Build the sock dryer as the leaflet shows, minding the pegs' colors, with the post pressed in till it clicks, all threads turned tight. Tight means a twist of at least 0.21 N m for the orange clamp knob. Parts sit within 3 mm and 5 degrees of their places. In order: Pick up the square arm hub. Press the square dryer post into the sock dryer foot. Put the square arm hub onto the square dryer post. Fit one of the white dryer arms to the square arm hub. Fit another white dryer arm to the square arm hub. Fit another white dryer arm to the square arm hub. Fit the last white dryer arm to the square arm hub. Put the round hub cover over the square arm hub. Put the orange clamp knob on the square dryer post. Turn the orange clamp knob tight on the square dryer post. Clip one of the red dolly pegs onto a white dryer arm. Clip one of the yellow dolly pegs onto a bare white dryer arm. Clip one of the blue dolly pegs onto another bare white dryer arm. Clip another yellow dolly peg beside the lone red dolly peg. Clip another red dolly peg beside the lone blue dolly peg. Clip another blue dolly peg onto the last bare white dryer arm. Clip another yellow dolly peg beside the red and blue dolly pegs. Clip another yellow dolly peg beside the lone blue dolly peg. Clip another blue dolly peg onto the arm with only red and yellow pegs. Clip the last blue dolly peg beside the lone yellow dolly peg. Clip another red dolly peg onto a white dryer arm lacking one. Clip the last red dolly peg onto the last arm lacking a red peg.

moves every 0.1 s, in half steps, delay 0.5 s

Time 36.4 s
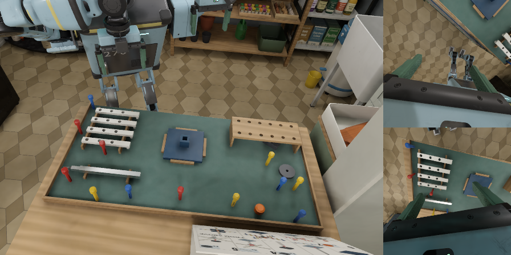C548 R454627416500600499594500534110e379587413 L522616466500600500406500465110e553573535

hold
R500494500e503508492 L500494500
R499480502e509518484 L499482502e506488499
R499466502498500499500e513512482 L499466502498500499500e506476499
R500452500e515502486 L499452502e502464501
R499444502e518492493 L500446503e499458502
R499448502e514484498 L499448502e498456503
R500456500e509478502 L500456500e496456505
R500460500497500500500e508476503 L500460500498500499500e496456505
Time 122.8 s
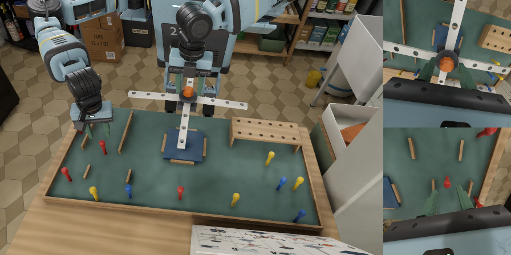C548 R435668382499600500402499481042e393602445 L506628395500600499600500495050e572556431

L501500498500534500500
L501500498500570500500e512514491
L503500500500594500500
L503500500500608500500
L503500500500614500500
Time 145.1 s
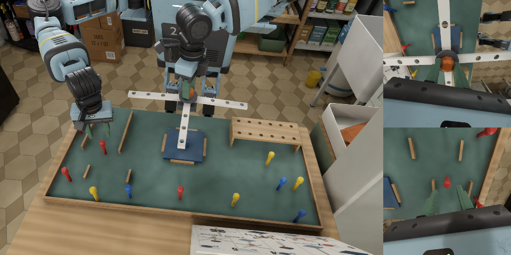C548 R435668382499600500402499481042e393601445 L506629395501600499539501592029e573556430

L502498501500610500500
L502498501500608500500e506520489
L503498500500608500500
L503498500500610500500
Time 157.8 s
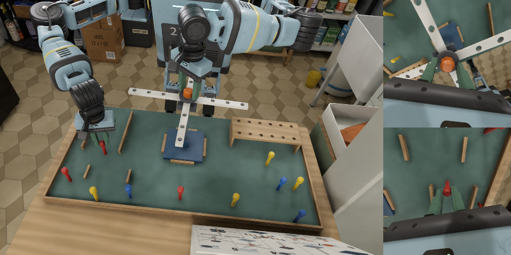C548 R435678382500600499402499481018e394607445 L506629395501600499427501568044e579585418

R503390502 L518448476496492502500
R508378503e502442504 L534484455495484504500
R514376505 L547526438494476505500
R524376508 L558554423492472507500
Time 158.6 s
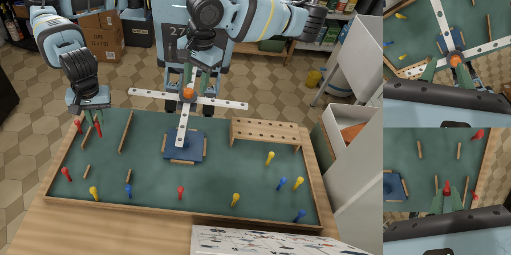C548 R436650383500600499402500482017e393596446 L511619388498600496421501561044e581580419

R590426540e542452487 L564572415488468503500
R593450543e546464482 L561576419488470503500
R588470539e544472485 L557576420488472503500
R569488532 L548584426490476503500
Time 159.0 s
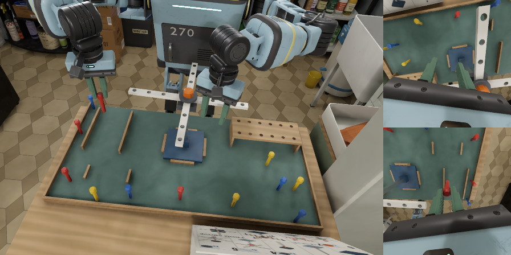C548 R445624386500600499402500482017e396584446 L525633370495599488409501542044e591588418

R550494523 L535582436492480501500
R552500524 L520572457494488501500
R567500531 L506552475496496499500
R592502541 L500526490
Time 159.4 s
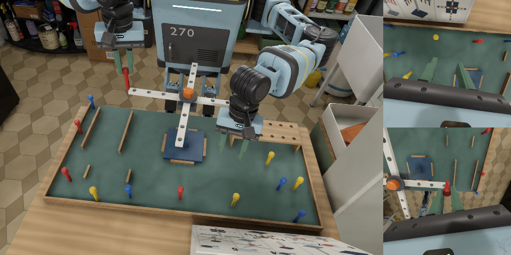C548 R464610395499600499402499482017e405574443 L539649352496598479402500520044e595596418

R608506549
R610510550
R599516545
R567524531
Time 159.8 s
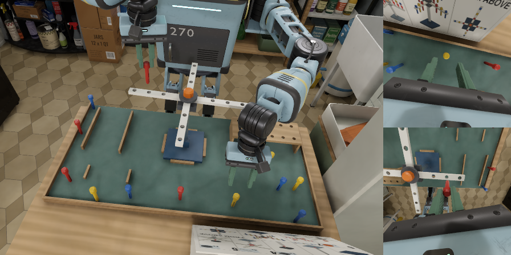C548 R477609400500600499402500482017e411571440 L546665340498597474400500507044e592606417

R537528518
R514518505
R504506501
L500500500
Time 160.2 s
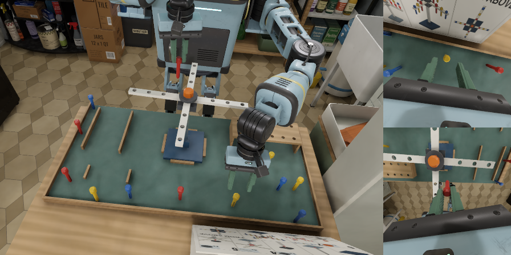C548 R499611410500600499402499482017e425568436 L546667339499596473400501508044e591607417

hold
R500502500
R500510500
R502522501501500498500
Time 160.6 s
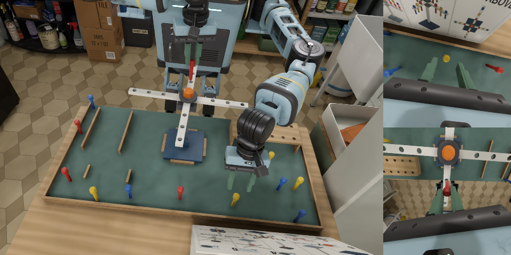C548 R507615414500600499402500482017e433569433 L546667339499596473400501508044e591607417

R502532501
R500538500e494514495 L500502500
R500550500e496514495 L500514497
R500562500 L501528496503498500500
R500562500 L500532493
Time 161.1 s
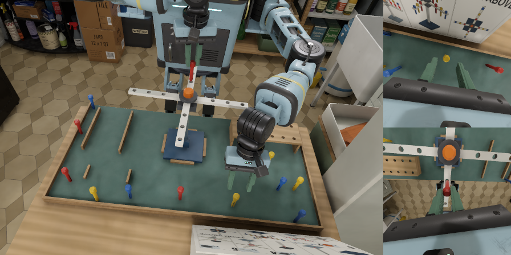C548 R507617414500600499402500482017e433569433 L546667339499596473400501508044e591607417

R500554500 L500532493
R500534500 L500528493
R500516500 L500524493
R500508500 L499518494
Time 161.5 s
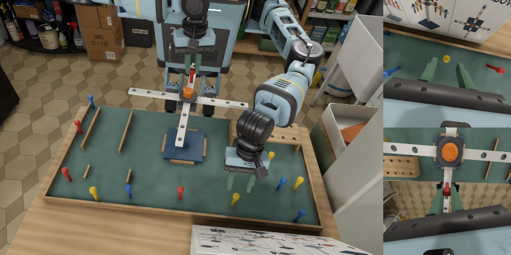C548 R507625414501600499402501482017e432572432 L546669339499596473400501508044e591608417

R500504500500498500516 L501510496500500500466
R500502500 L500502497
hold
hold
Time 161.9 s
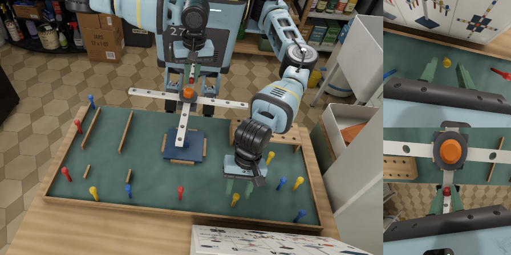C548 R507632414501600499402501482017e432576431 L546676338499597474400501507044e588612417

R500496500 L500500500
R498476499
R498450496 L499498502
R493426490 L491480506
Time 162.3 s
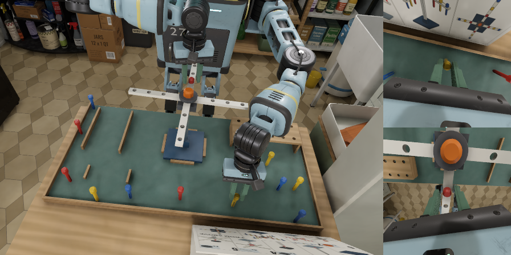C548 R507632414501600499402501481033e432576431 L546678337499597474400501507018e586613416

R482418477498500499509 L483460512
R468444453496500499500 L467436520
R455484431493500500500 L454418528
R445526416490500500500 L446408532
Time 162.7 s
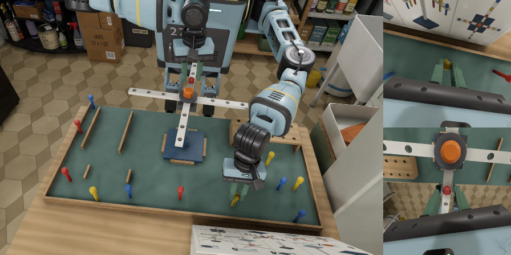C548 R507629414501600499402501481033e431575431 L546678337499597474400501507017e586613416

R440552407488500499500 L444404535
R440564407490500497500 L444404535
R438566406488500499500 L444400535e473440502
R440566407488500499500 L444404535
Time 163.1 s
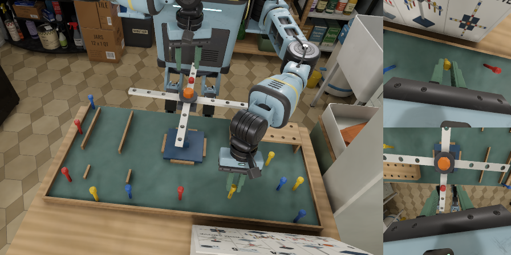C548 R502615406501600497402501481042e430570434 L541667341499596474400501507017e588609416

R443566407488500499500 L444404535
R443570407488502499500 L444406535
R444572408488500499500e499540492 L444404535
R446574409488500499500 L442410537
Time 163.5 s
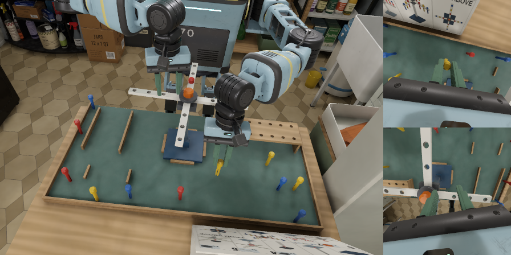C548 R489626386503599489402501481042e423577433 L529646348499597474400501507017e585598416

R449576412488500499500 L442422537
R456582419491500498500 L450450530
R464584428493500500500 L463478522
R482572451 L479510512
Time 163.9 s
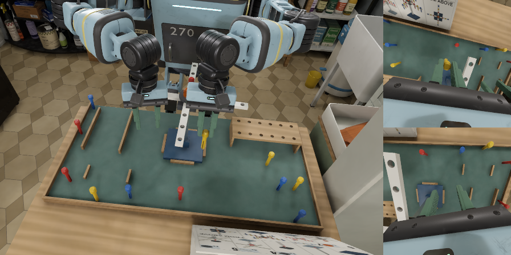C548 R476641367503598482402499481042e420587431 L516625356499597474400501507017e578586417

R498552473496500499500 L491526506
R504528488 L499522502
R502508497 L502508501
hold
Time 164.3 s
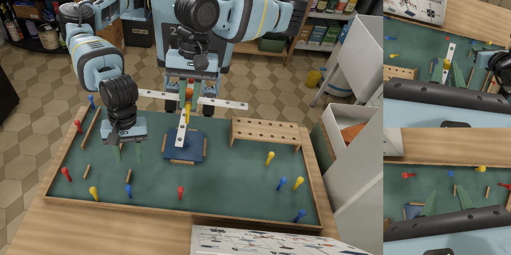C548 R465658349504597476402499481042e423598428 L505611363499597474400501506017e567577420

hold
L500512500
L499522502501500498500
L500530500
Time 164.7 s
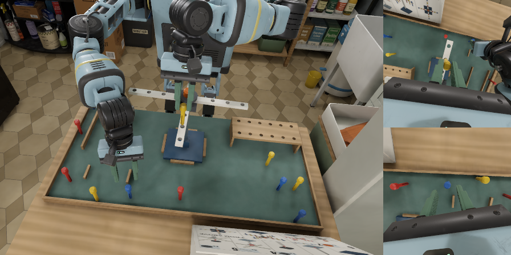C548 R463667343504596474402499481042e428605427 L503614364499597474400501506017e566578420

L500534500
L500546500
R500504500 L500562500
R501516496 L500564500
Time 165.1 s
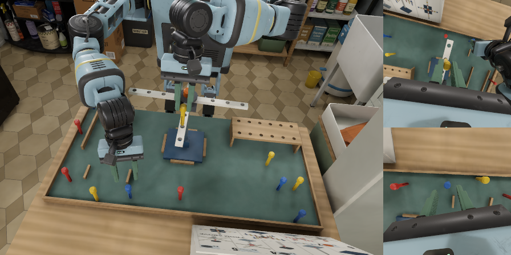C548 R463667343504596474402499481042e428605427 L503616364499597474400501507017e567579420

R500526490 L501554498
R500530490 L503542500
R502528491 L504534501
R502526491 L506524499
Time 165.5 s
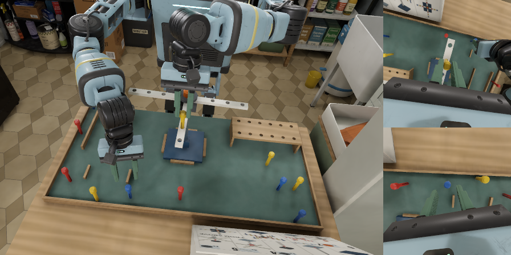C548 R463667344504596474402499481042e428605427 L503623364499596473400501506017e568581419

R502524491
R502518494 L503506500
R502510497500500500467 L503502500501500498516
L503500500
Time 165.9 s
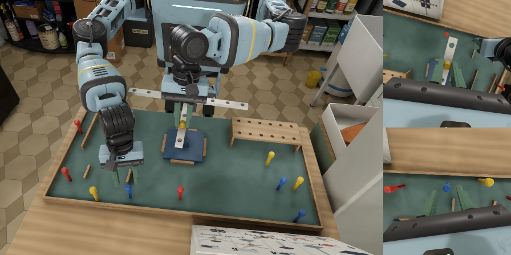C548 R463673342504596474402499481042e430608426 L503631364499596474400501507017e569586417

hold
hold
hold
hold
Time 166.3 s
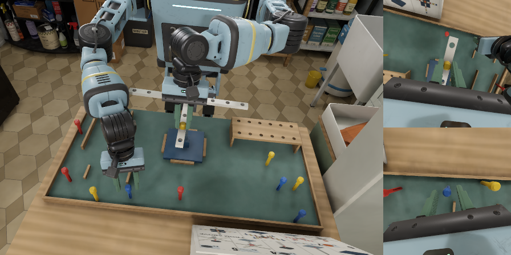C548 R464677341504596474402499481042e434611426 L503632364499597474400501507017e570587417

R500496500 L500496500
R500478500 L501480506
R499452502 L502462511
R500422507 L514458515502498501500
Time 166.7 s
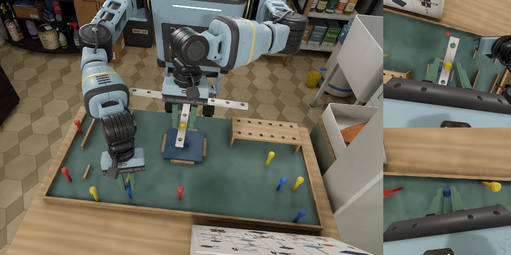C548 R464677341504596474402499481017e434611426 L503632364499597474400501507033e570587417

R501402516 L530470517503496500509
R502390527 L555496514506494499500
R502390541 L578524513508492499500
R500398557 L595542514510492500500
R500404570e443436530 L604546515510490500500
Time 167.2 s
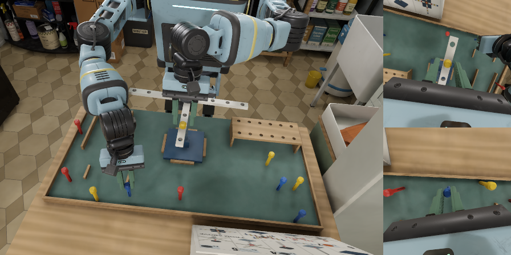C548 R464672341504596474402499481017e432608426 L503627365499597474400501507033e570584418

R500414583 L606546515510490500500
R499422592 L605544517512490501500e587520521
R499430597 L605544517512490501500
R500436603 L605548517510490500500
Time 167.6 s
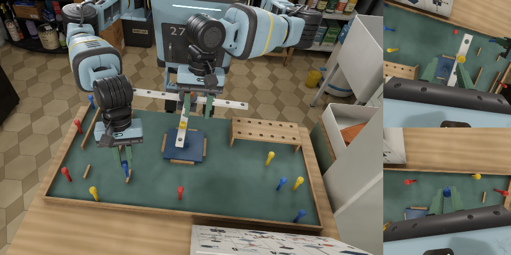C548 R464649346504596473402499481017e424596428 L514626369501598478400501502042e581584418

R501440606 L606552515510490500500
R501444606 L604552515512490501500
R501456596 L599556515512490501500
R499470582 L593562513509490502500
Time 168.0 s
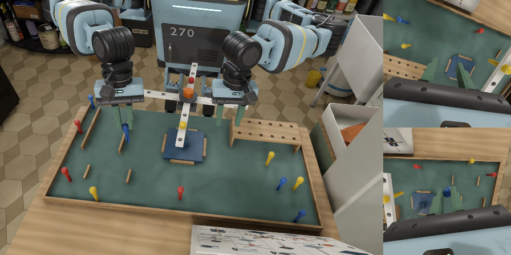C548 R464630364504596473402499481017e411583436 L537636372501599485400501495042e602589421

R501492556e483486522 L582570511507492500500
R503510530 L563572510506494499500
R502512511 L538564506503496500500
R499506502 L514548501502498501500
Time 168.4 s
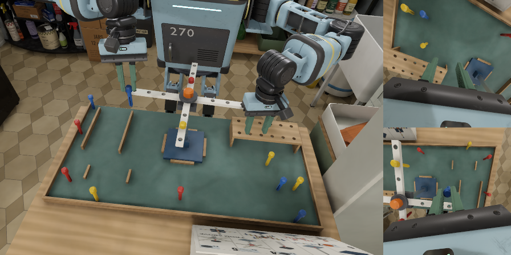C548 R464616386504596473402499481017e400576445 L561647376501600493401500488042e619596429

L503524500
L500508500
L500500500
hold
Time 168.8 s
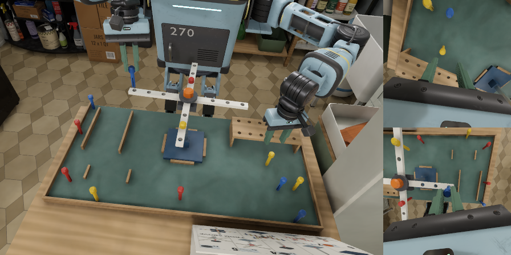C548 R464613399504596473402499481017e396573451 L578662378501600499402501482042e629603436

L500502500
L500514500e498498499
R500502500 L500526500
R500512500 L500530500
